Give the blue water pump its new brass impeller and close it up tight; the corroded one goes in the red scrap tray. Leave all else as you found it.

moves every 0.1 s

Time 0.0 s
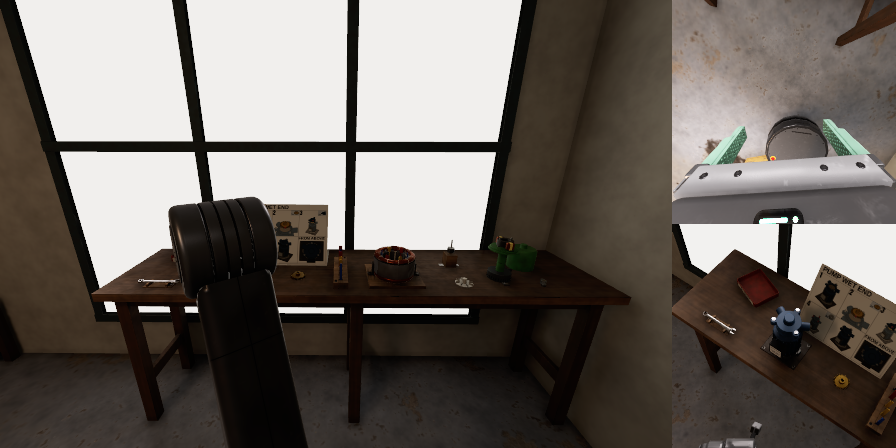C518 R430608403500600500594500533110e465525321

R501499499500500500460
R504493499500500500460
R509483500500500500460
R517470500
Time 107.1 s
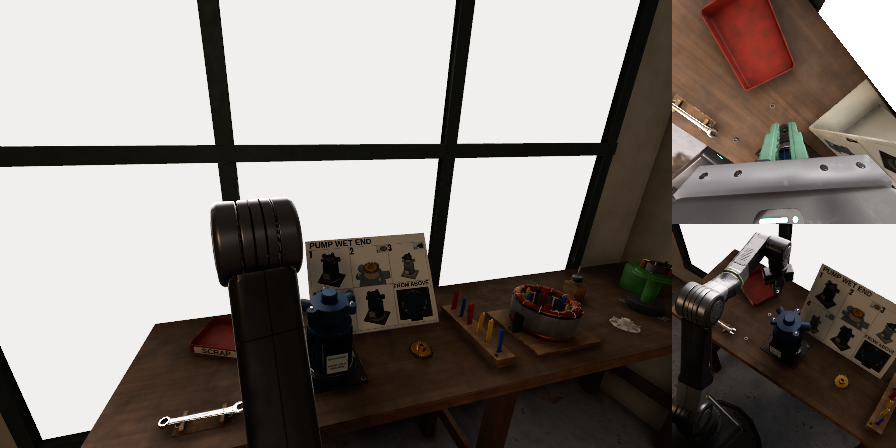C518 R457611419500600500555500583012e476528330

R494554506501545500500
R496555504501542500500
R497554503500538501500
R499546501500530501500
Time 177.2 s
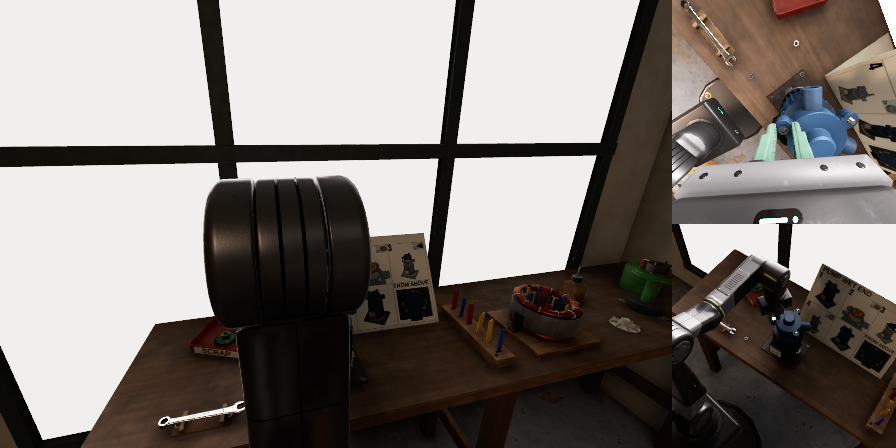C518 R487593388500600500532500595021e492517297

R500500500500442499500
R500500500500442500500
R500500499500442500500
R500500499500442500500
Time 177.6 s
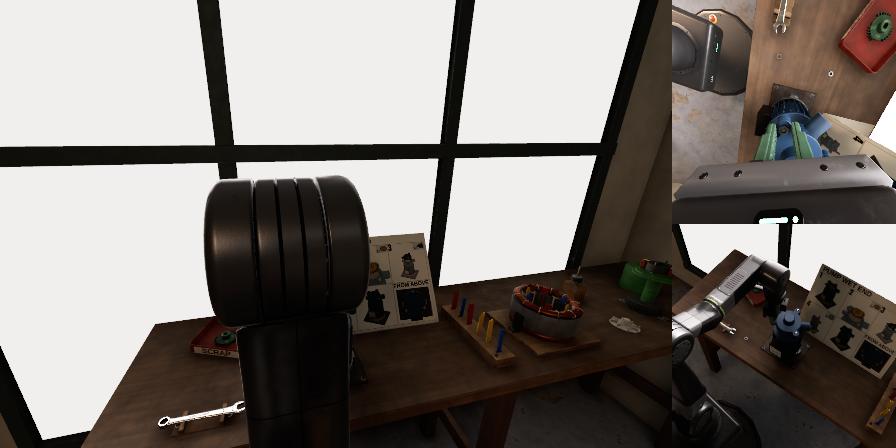C518 R487593388500600500439500579021e492517297

R500499499500442500500
R501499500500446500479
R500499500500466500500
R500500500500488500500
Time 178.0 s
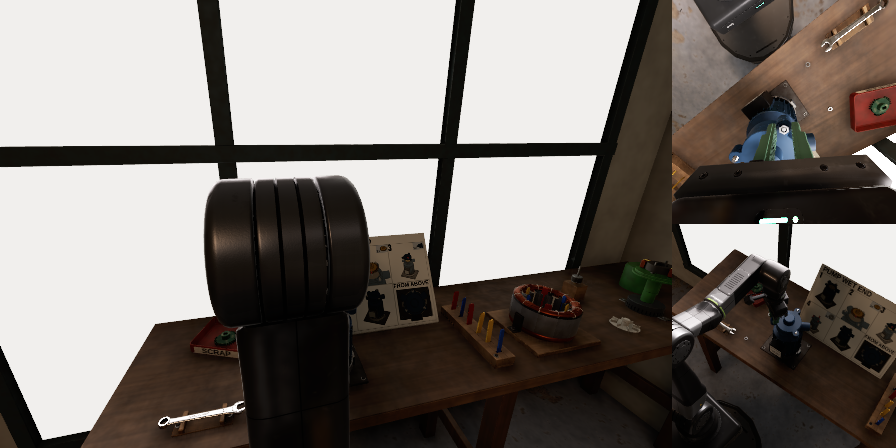C518 R487593388500600500404500528014e492517297

hold
hold
hold
R500500499500504500500
R500500499500524500500
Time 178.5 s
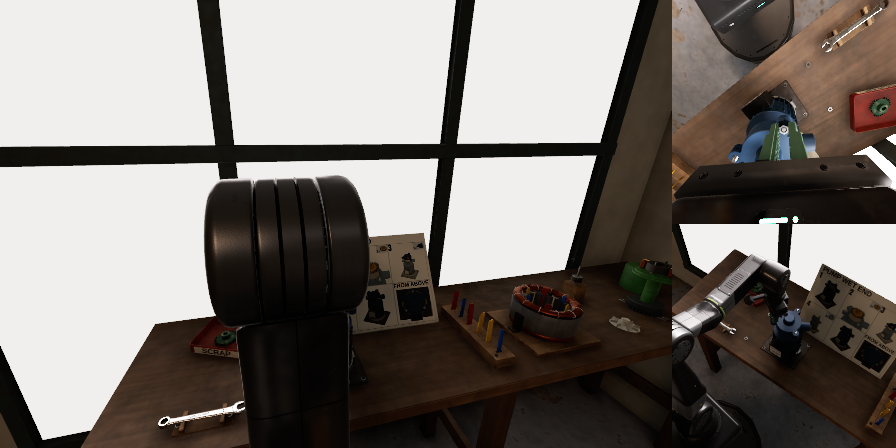C518 R487593388500600500405500530012e492517297

R500500499500545500500
R500500499500555500500
R500500499501556500500
R500500500501557500500
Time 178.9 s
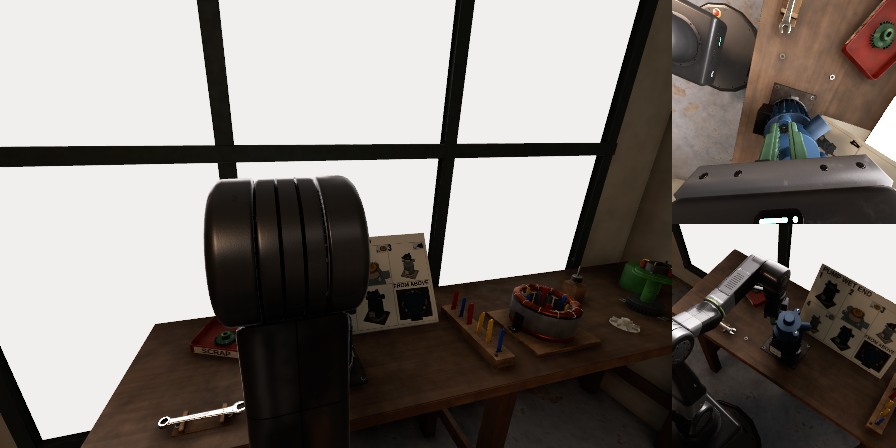C518 R487593388500600500451500587012e492517297

R500500500500557500500
R500500500500557501500
R500500500500557500500
R499500500500557500500
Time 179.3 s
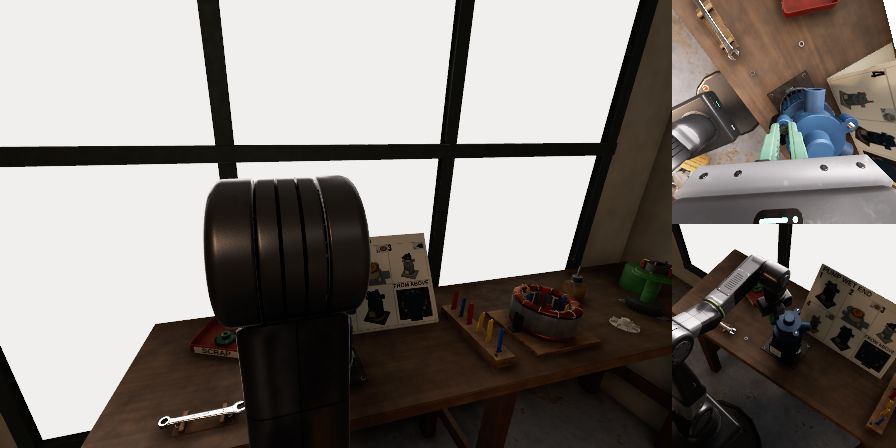C518 R487593388500600500534500594012e492517297

R500500500500557500500
R500500501501557500500
R500500501501557500500
R500500501501557500500
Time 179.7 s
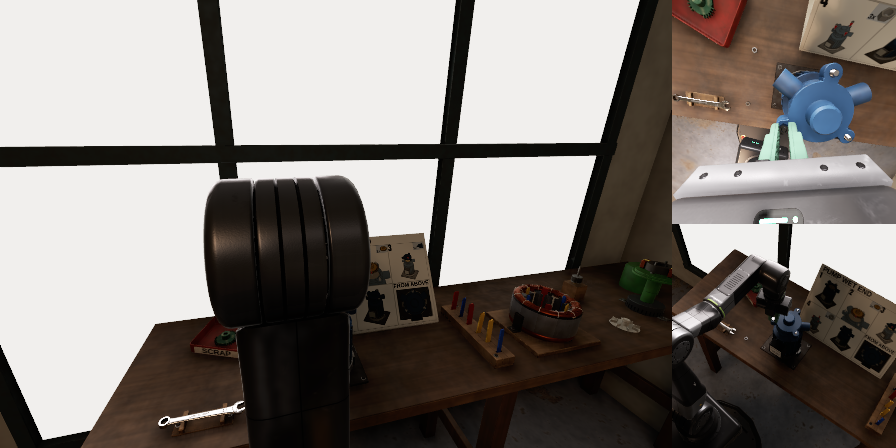C518 R487593388500600500593500536012e492517297

R500500501500557500500
R500500501500557500500
R500500501501557500500
R501500501501557500500
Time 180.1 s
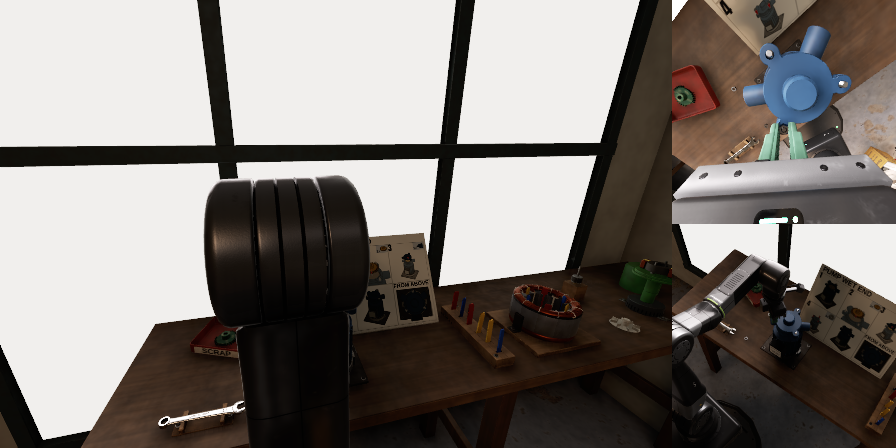C518 R486593388500600500589500454012e492517297

R501500501501557500500
R501500501501557500500
R501500501501557500500
R501500501500557500500
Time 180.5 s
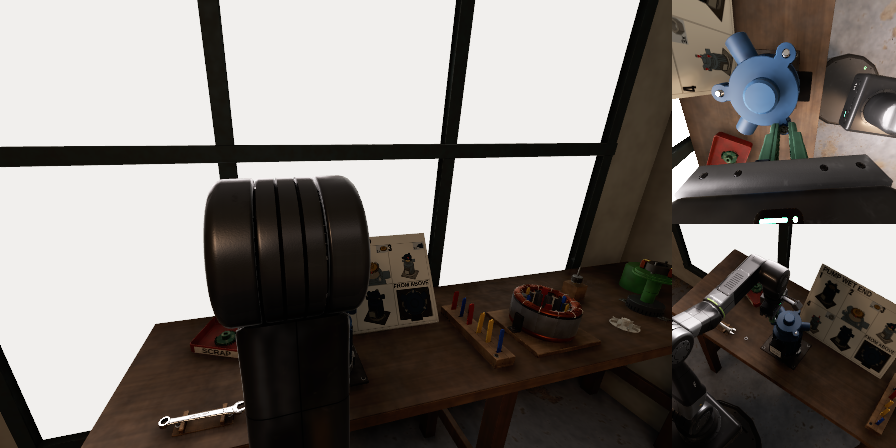C518 R486593388500600500523500403012e492517297

R501500500500553500500
R501500500500533500500
R501500500500512500500
hold
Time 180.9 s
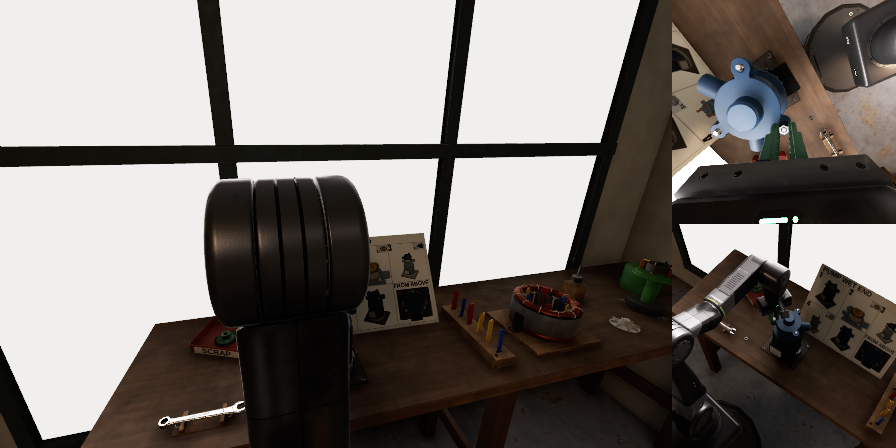C518 R486593388500600500474500404012e492517297

hold
R501500500501501500514
hold
hold
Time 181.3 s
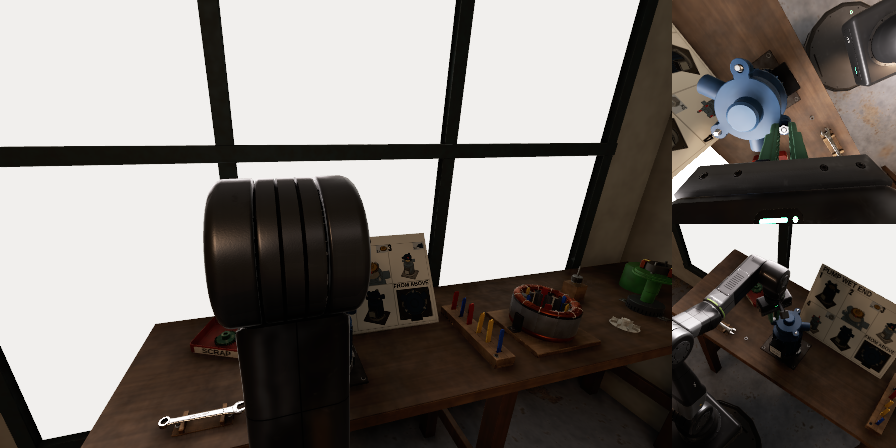C518 R486593388499600500473500404016e492517297

hold
hold
hold
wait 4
R499488500500496500500
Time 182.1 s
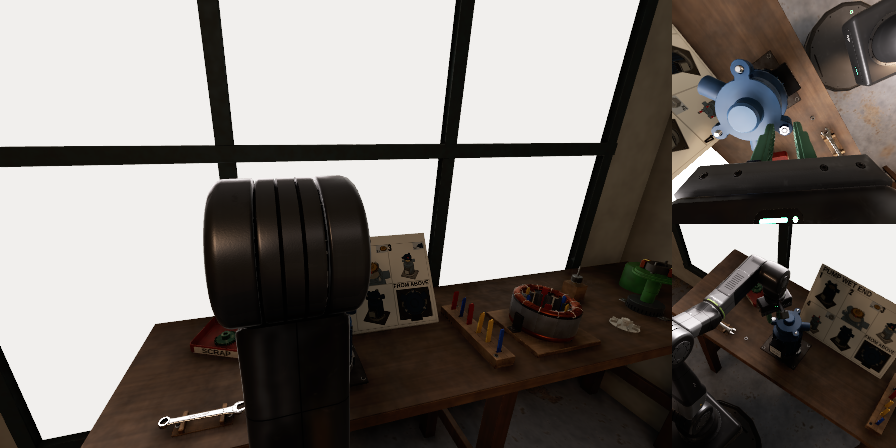C518 R487593388500600501472500404026e492517297

R495476503500491500500
R481475513500482500500
R467483523500472500500
R458499530500463499500
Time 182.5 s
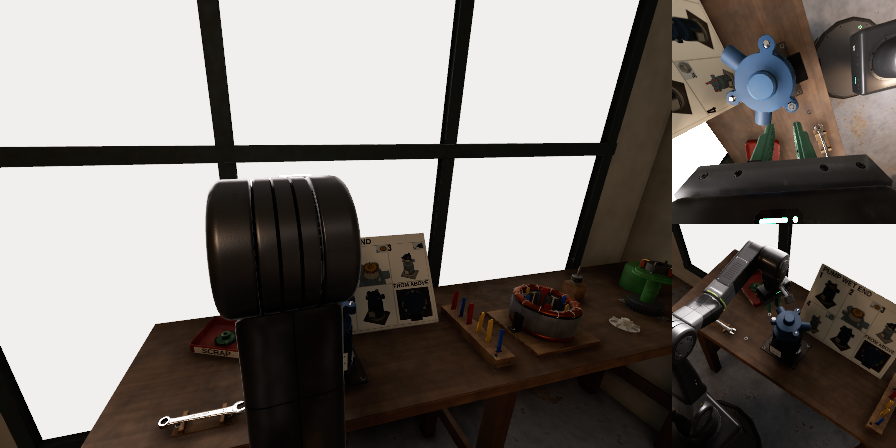C518 R479584393500600500499500400026e490517302

R456516531500458500500
R461532528500455500500
R469542522500454500500
R476548516500454500500
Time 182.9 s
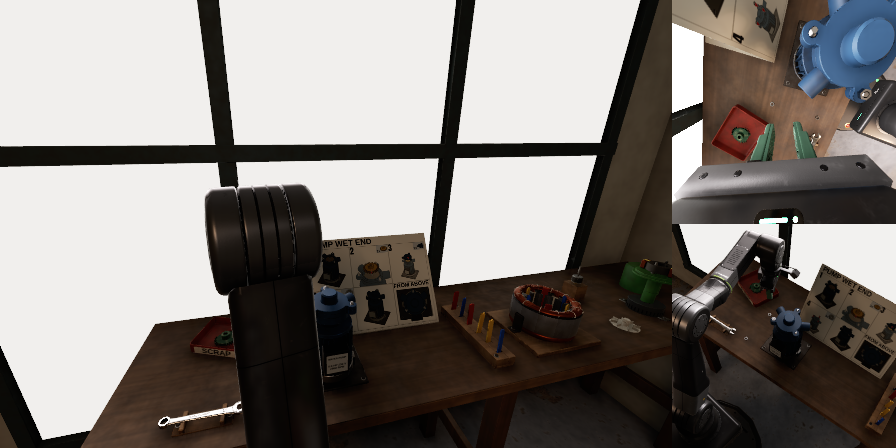C518 R464593404501600500553500415026e482522316

R482552512500454501500
R488556509500455501500
R492559506501457501500
R495558503501461500500
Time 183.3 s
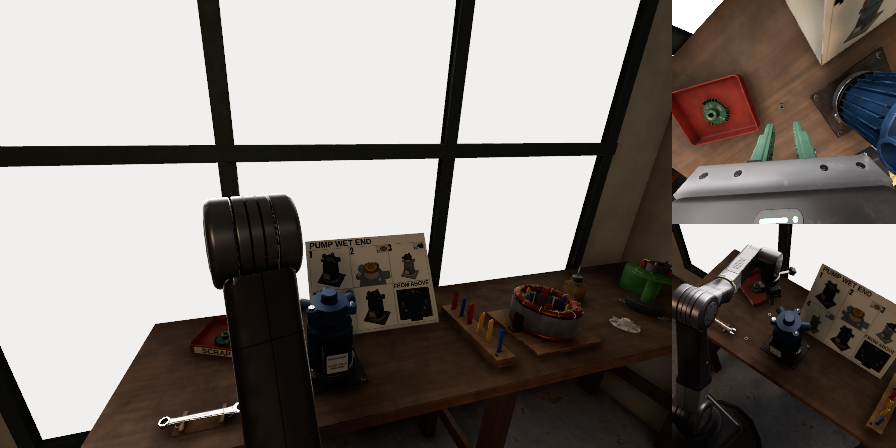C518 R456620410500600500597500475026e476526327

R497553501501467500500
R498541500500477500500
R500527500500486500500
R500513500501493500500
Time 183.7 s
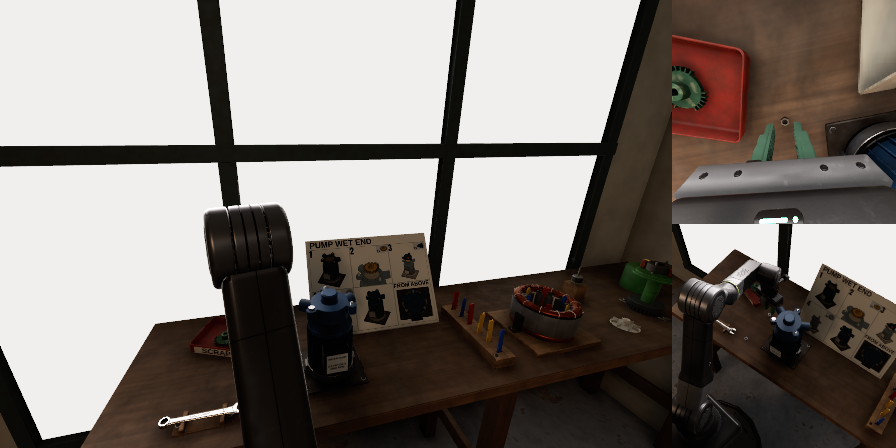C518 R455639410500600500599500512026e472531334

R501504499
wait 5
R501499499
hold
hold
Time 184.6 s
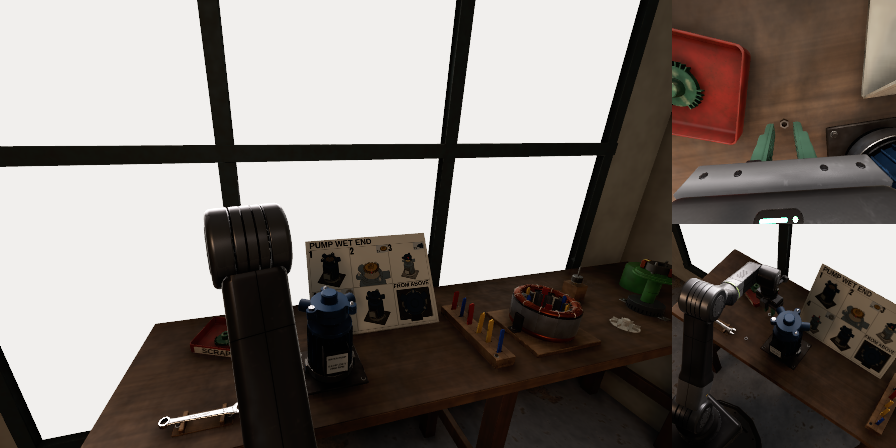C518 R455640410500600500599500514026e472531334

hold
R501504500
R501509500
R501511499
R500509499500500501500
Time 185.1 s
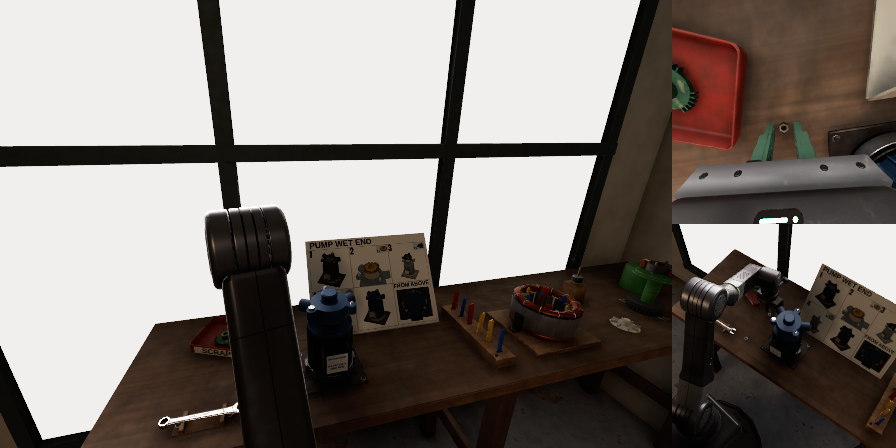C518 R455643411500600500599500514026e472532336

R500505499
hold
R501500499
R501500499500500500474
hold
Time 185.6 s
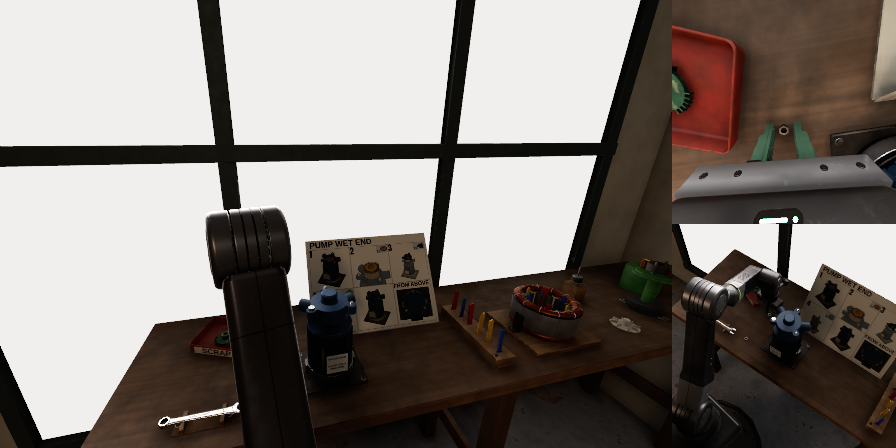C518 R455645410500600500599500514026e471532336

hold
hold
hold
hold
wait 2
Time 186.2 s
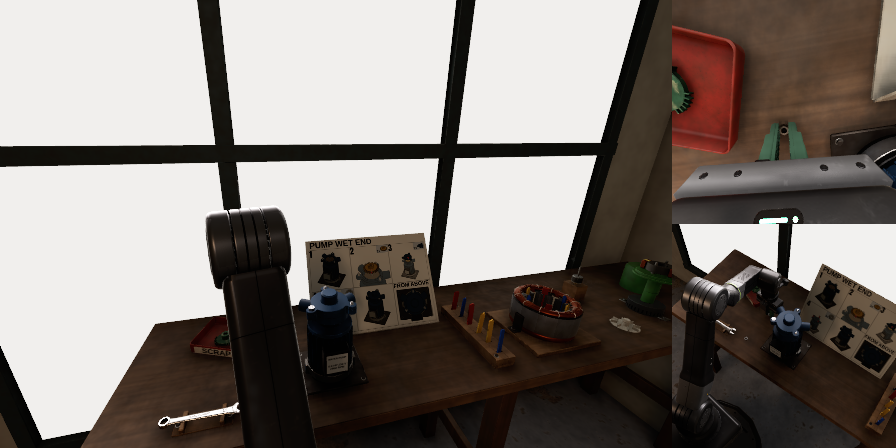C518 R455645410500600500599500514012e471532336

R500487500500497500500
R501473500500493500500
R502457499500484500500
R503447499500475500500
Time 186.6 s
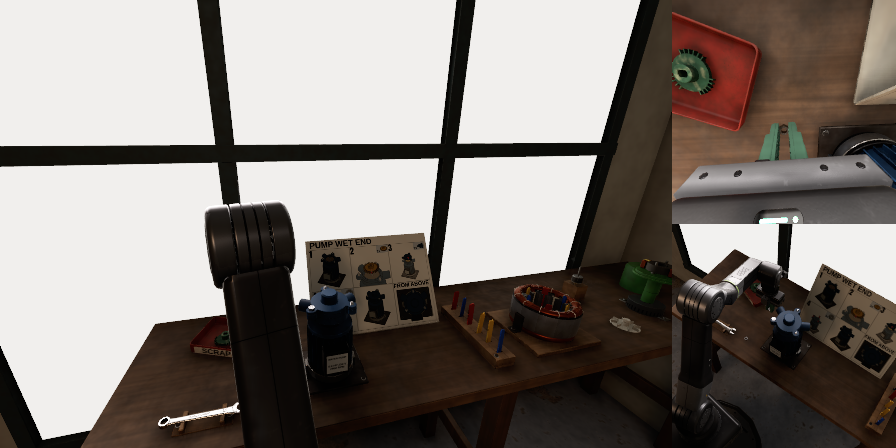C518 R456631411500600500595500531012e474530332

R506441499500467500500
R510439499500462500500
R514439500500458500500
R518441500500456499500
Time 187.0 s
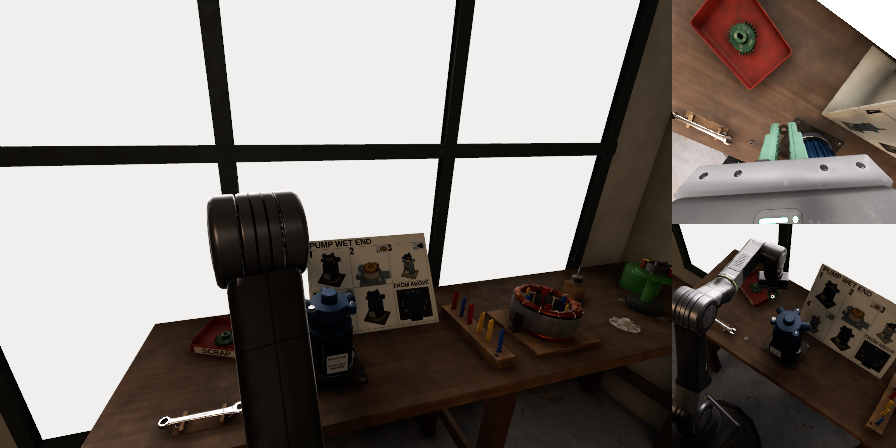C518 R460605411499600500562500579012e479525323

R526445499500455499500
R535449499500455500500
R545459500500457500500
R552472500500460500500
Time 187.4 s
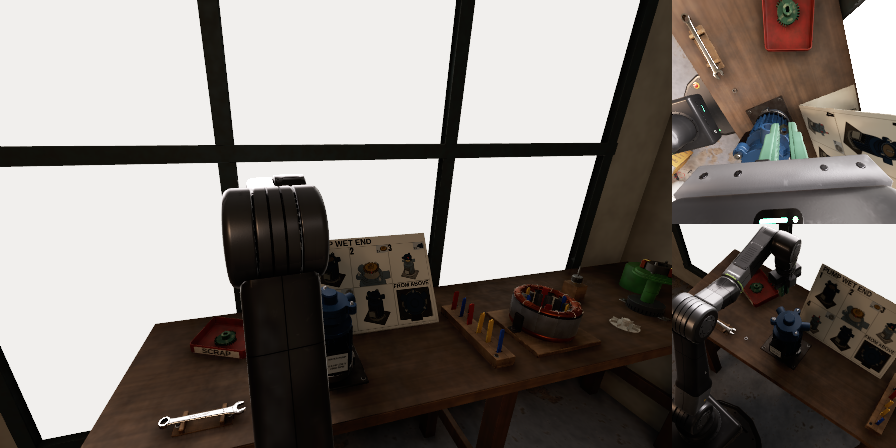C518 R477586411499600500501500600012e485522319

R553489499500466499500
R548502499500472499500
R530512500500481499500
R513517500500490499500
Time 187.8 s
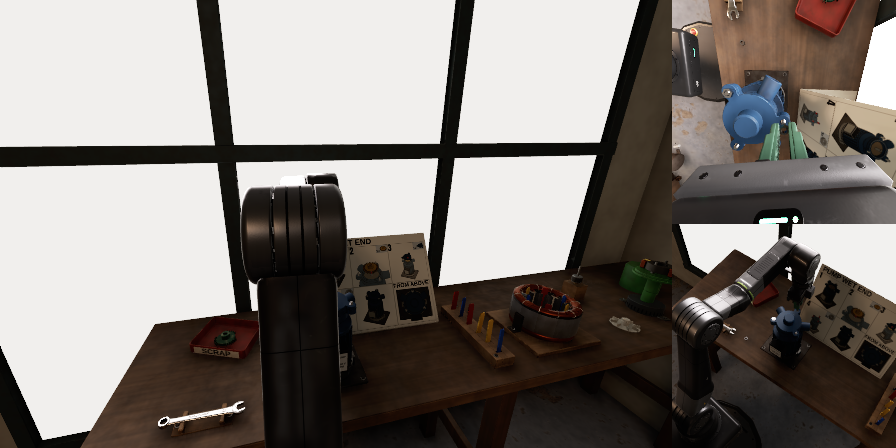C518 R493587411500600500466500594012e490522319

R503512499
R501503498500499500500
R500499499
hold
hold
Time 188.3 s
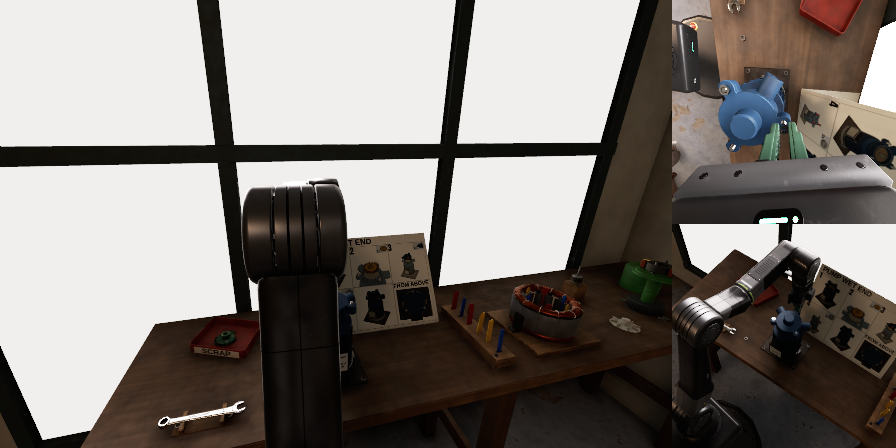C518 R494589411500600500464500593012e490522319

hold
hold
R499500498
hold
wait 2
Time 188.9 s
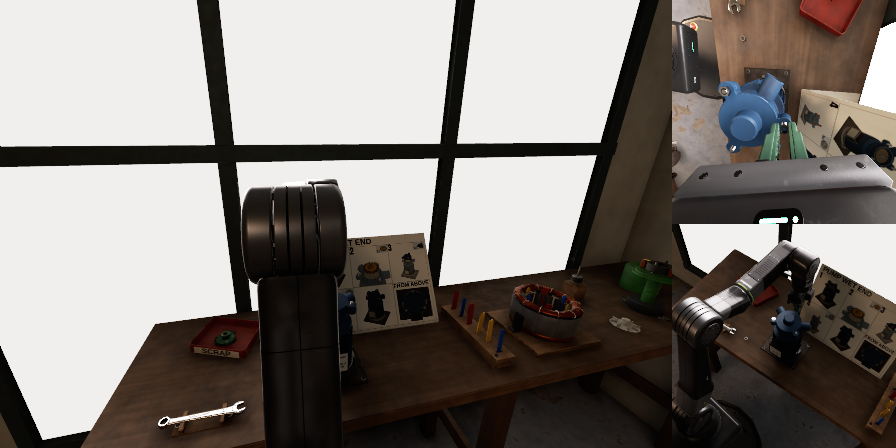C518 R493590411500600500464500593012e490522319

R500504499
R501508499
R501506499
R500502499
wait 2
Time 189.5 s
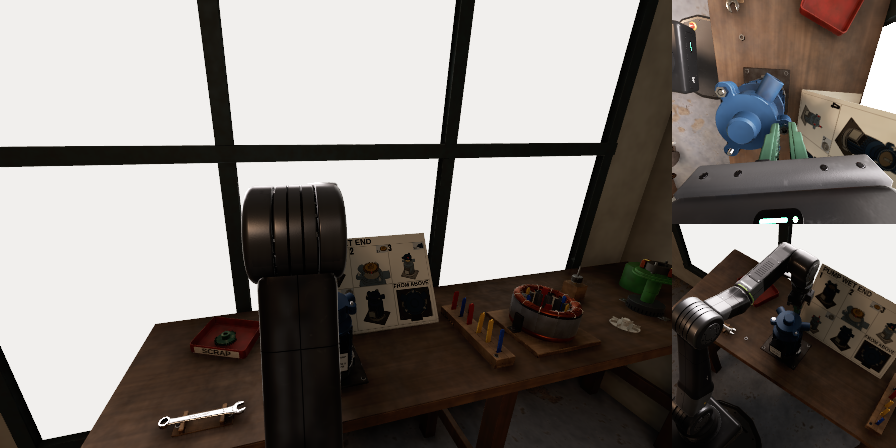C518 R494592411500600500464500593012e490522319

R500501499501524500500
R500501499500549500500
R500501499500559500500
R500500499500559500500
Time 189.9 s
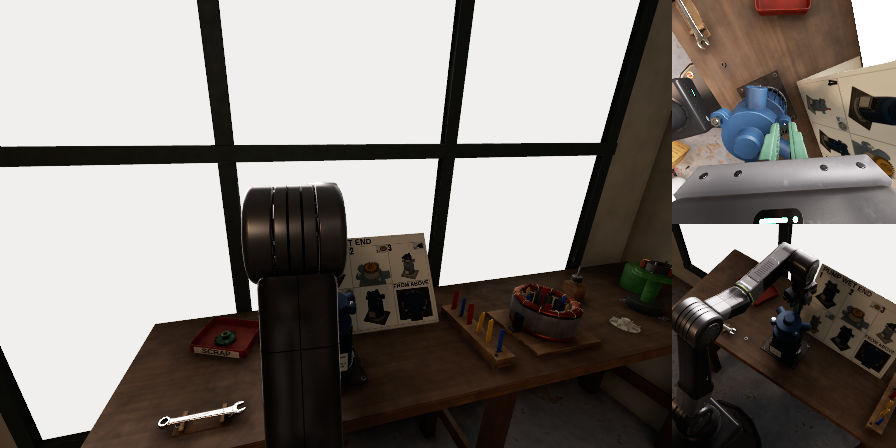C518 R494592411500600500520500598012e490522319

R500500499500559500500
R500500499500559500500
R500500499500559500500
R500500499500559500500
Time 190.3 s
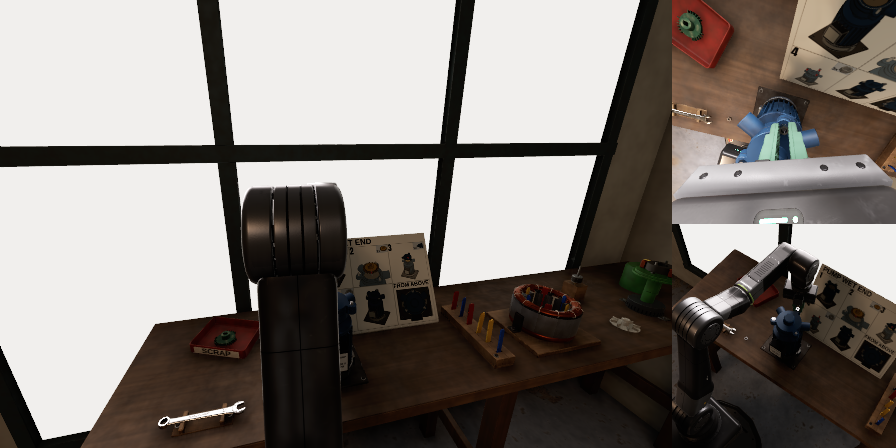C518 R494592411500600500589500546012e490522319

R500499499500559501500
R500499499500559501500
R500499499500559500500
R500499499500559500500
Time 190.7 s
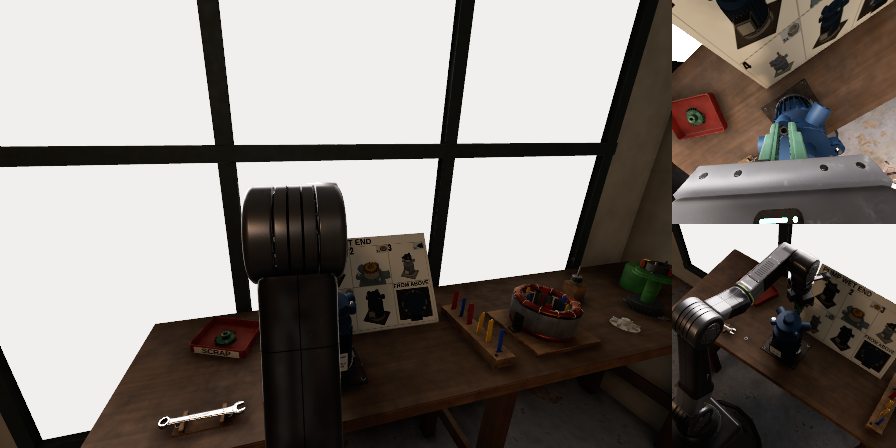C518 R494592411500600500592500461012e490522319

R500498499500559500500
R500498499500559500500
R500498499500559500500
R500498499500559500500
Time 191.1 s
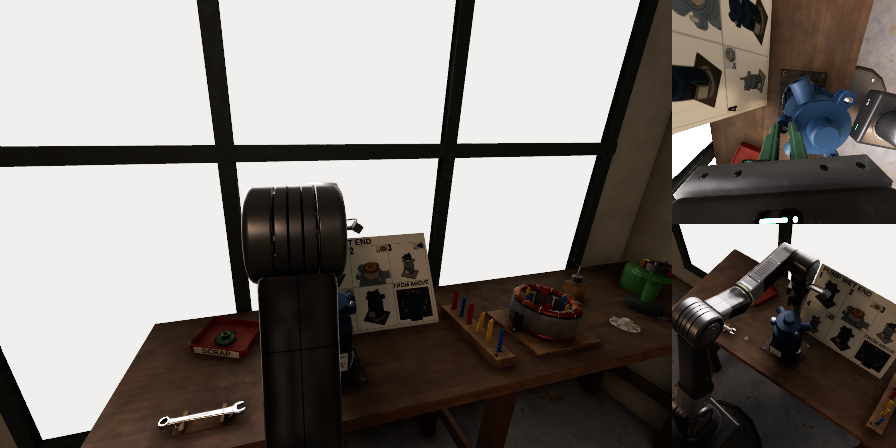C518 R494592411500600500528500404012e490522319

R500497499500559500500
R500497499500559500500
R500497499501559500500
R500497499500554500500
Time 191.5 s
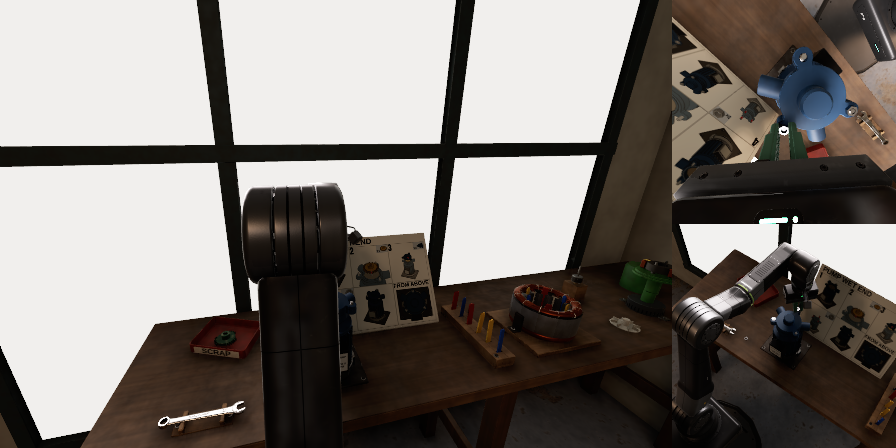C518 R494592411499600500443500418012e490522319

R500497499500534500500
hold
R500497499500502500500
hold
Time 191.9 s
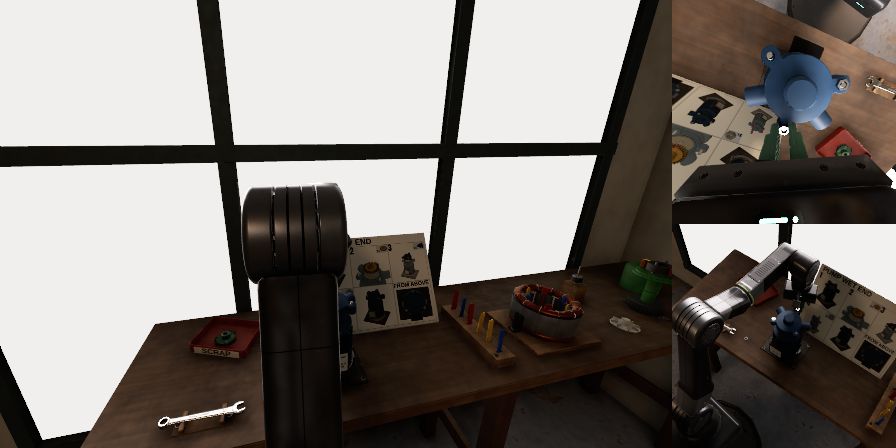C518 R494592411499600500421499438012e490522319

hold
R500497499500500500510
R500497499500500500509
hold
hold
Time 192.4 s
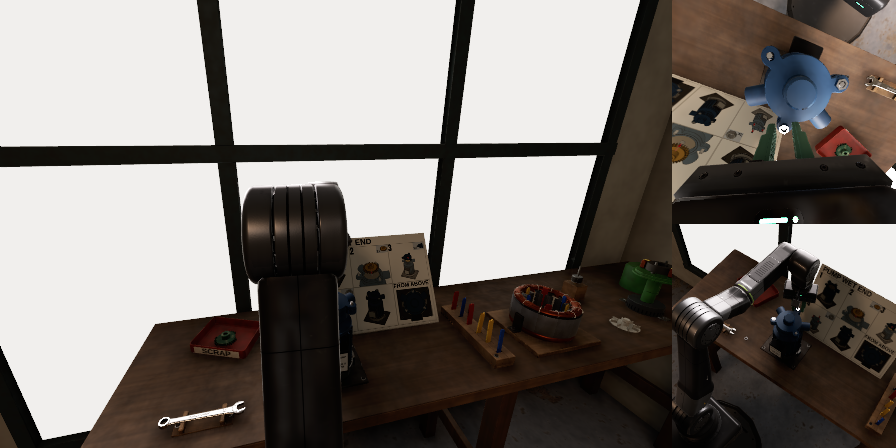C518 R494591411499600500421500438022e490522319

R500500499500496500500
R500500499500476500500
R500500499500454500500
R500500499500444500500
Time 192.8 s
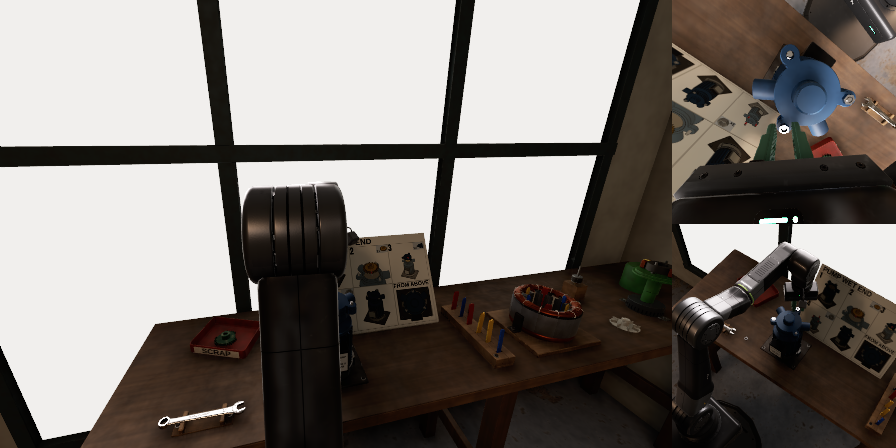C518 R494591411500600500447500415021e490522319

R500499499501442500500
R500499499501442500500
R500500499500442500500
R500500499500442500500
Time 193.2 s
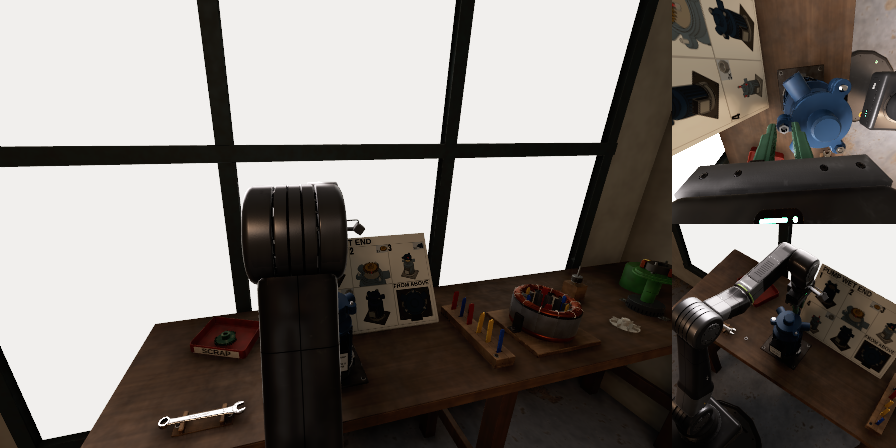C518 R494591411500600500531500405021e490522319

R500500499500442500500
R501499499500442500500
R500499499500442500500
R500499499500442500500
